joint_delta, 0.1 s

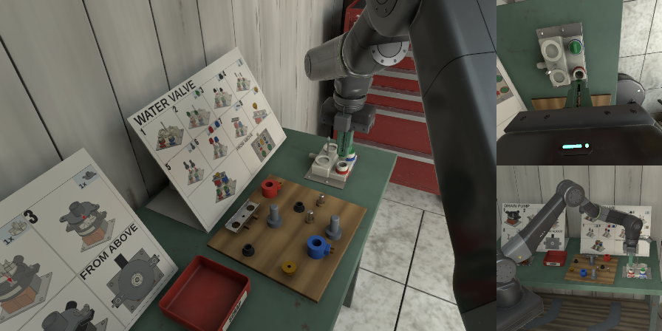R joints 18 62 54 0 64 40, 665 -266 92, -1 0 -100, -85 -53 0, 4. Torso joints 472. Camera 137 208 596, 73 -30 -62, -44 -90 -7

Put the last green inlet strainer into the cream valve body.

R504510493499492472496
